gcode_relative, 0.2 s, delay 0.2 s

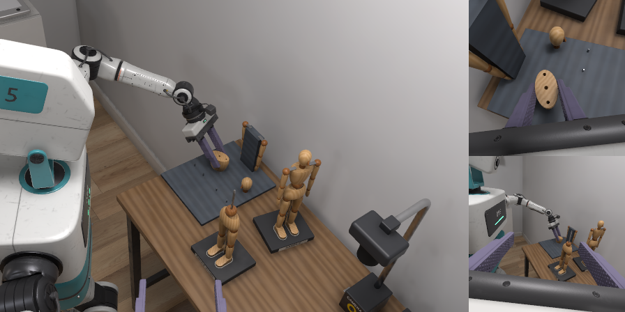R 335 -264 444, 6 98 -21, 100 -6 -3, 128. L 519 408 58, 47 -33 -82, -57 -82 0, 40. Base. Camera 270 -758 1346, 17 67 -73, 99 -13 11

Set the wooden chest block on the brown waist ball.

T2 G91 G1 X-0.1 Y-0.4 Z12.3 A0.0 B0.0 C0.0 S37.6
